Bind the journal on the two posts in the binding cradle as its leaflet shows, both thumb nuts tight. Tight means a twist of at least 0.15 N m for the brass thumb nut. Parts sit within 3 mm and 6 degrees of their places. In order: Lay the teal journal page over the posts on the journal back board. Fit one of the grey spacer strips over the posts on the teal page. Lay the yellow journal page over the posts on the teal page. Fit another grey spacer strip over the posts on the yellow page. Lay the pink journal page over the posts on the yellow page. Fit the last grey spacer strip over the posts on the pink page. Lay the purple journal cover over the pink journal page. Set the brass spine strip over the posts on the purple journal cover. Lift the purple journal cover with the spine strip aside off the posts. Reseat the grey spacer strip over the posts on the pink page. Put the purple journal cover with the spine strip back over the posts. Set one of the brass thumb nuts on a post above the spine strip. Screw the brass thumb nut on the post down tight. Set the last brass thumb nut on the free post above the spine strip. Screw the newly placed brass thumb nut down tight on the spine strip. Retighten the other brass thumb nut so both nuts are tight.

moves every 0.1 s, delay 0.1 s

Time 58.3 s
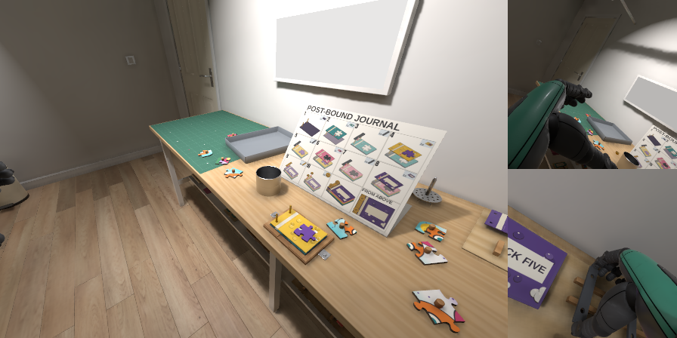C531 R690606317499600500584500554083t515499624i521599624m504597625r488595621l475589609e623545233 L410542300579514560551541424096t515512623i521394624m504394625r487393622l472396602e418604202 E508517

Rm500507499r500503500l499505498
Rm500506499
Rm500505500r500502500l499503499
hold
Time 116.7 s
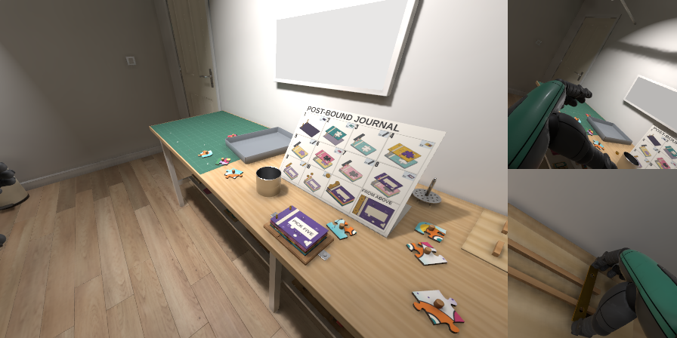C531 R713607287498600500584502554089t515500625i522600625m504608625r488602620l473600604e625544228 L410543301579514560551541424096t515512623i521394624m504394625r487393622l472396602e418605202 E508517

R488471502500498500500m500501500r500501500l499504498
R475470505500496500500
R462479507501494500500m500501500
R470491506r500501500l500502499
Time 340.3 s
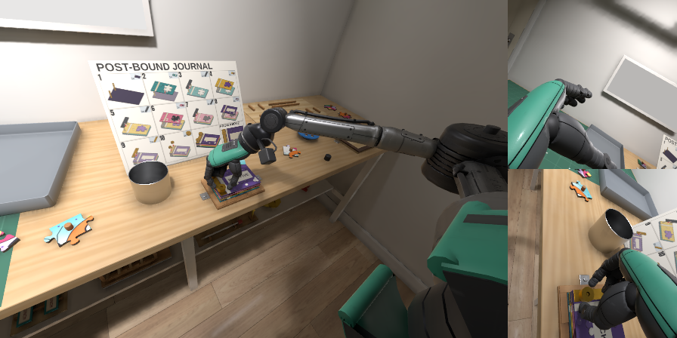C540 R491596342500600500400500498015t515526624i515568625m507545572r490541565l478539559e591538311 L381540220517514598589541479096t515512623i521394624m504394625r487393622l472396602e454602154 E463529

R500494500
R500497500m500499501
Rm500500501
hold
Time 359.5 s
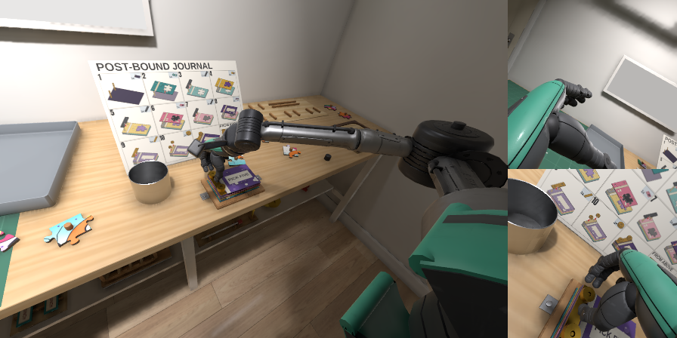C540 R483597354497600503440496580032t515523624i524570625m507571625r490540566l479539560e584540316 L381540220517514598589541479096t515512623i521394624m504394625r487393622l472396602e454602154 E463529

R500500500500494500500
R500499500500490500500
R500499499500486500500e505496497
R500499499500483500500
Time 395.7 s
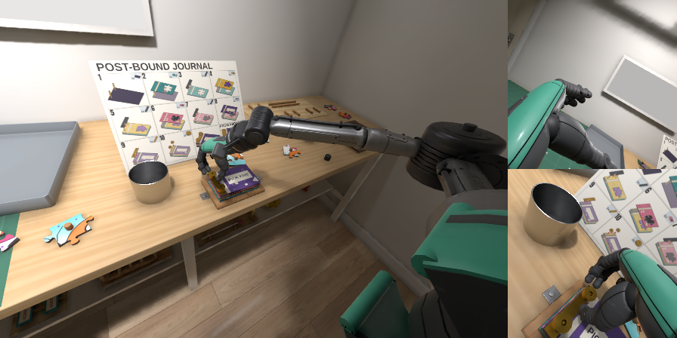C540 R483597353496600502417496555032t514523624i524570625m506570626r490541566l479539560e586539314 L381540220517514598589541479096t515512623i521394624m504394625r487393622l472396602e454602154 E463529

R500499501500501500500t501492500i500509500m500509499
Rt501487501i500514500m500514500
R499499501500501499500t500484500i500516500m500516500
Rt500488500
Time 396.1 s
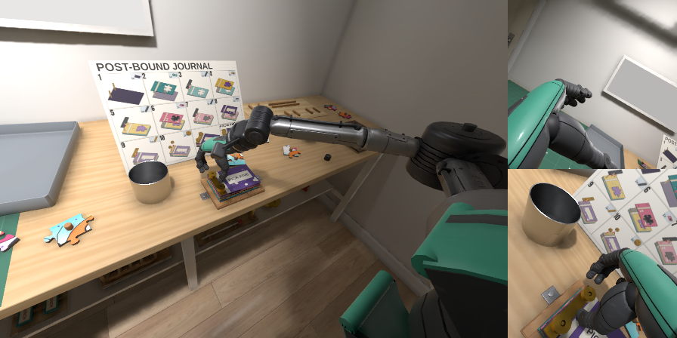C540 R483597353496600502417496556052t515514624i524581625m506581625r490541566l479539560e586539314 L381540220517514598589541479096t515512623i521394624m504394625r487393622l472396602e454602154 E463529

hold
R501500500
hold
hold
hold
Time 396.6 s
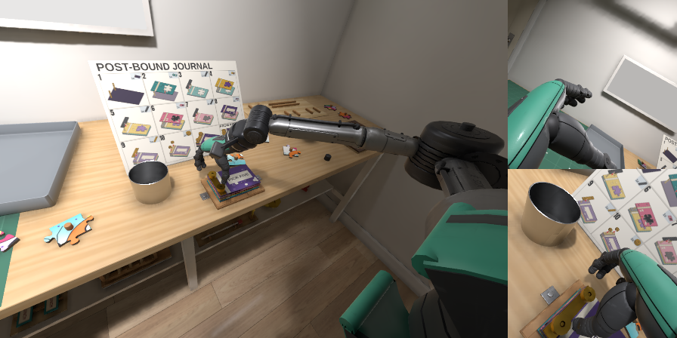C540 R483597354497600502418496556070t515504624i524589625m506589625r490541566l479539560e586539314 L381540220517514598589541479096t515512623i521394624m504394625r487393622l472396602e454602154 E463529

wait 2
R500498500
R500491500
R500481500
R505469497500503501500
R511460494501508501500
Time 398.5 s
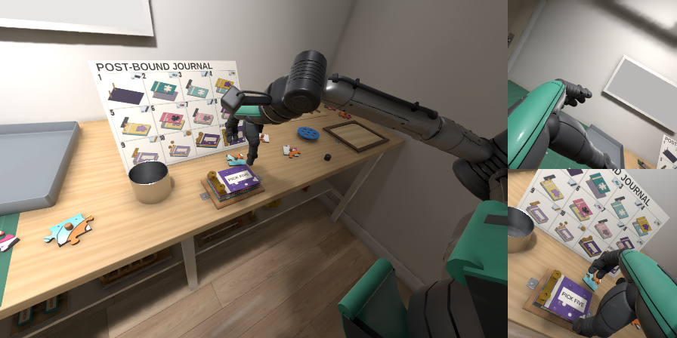C540 R501567344496600508447491585070t515504624i524589625m506589625r490541566l479539560e599535304 L381540220517514598589541479096t515512623i521394624m504394625r487393622l472396602e454602154 E463529

hold
hold
hold
hold
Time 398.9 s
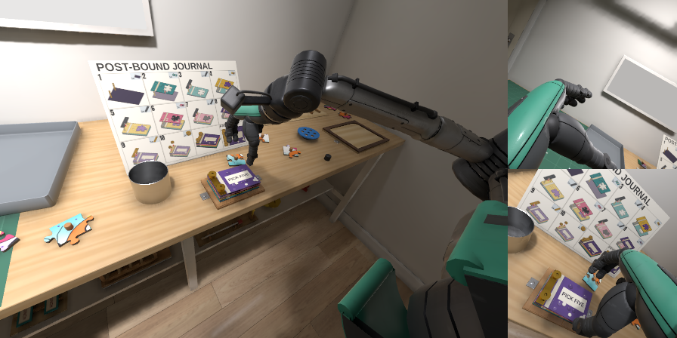C540 R501567344496600508447491584070t515504624i524589625m506589625r490541566l479539560e599535304 L381540220517514598589541479096t515512623i521394624m504394625r487393622l472396602e454602154 E463529

hold
hold
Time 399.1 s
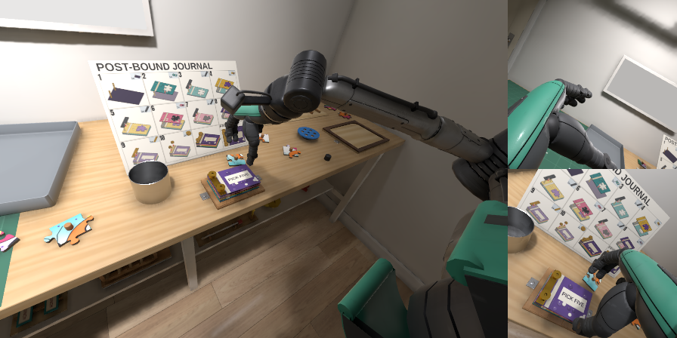C540 R501567344496600508447491584070t515504624i524589625m506589625r490541566l479539560e599535304 L381540220517514598589541479096t515512623i521394624m504394625r487393622l472396602e454602154 E463529

R500500500
done
